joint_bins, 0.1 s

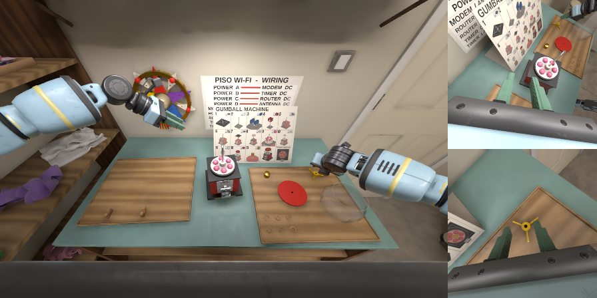R joints 78 59 -88 92 39 -62 85, 555 -447 90, 49 -32 -81, -57 -82 -2, 42. L joints 104 45 -92 82 120 -53 -43, 589 165 305, 24 -67 -70, -94 -34 0, 30. Torso joints 499. Base. Head 0 44. Camera 120 0 628, 72 0 -70, 0 -100 0

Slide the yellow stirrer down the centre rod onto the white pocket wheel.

126 126 128 124 127 129 129 98 128 128 128 128 128 128 128 70 128 128 128 128 128 128
